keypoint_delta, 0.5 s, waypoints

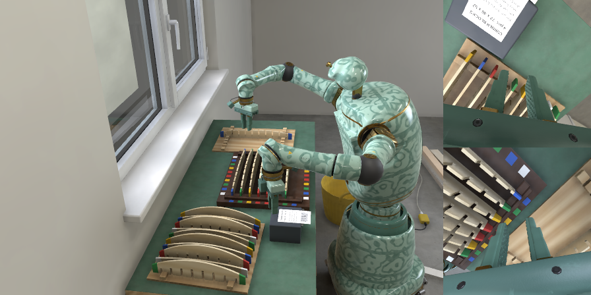R 70 826 1834, -1 100 -1, -69 0 72, 25. L 124 836 1182, 1 100 -1, 20 -1 -98, 25. Base. Camera 1001, -3 45 89, 100 6 0

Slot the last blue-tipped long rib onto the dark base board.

R541490667478499490526499514 L500500500500500500500500500
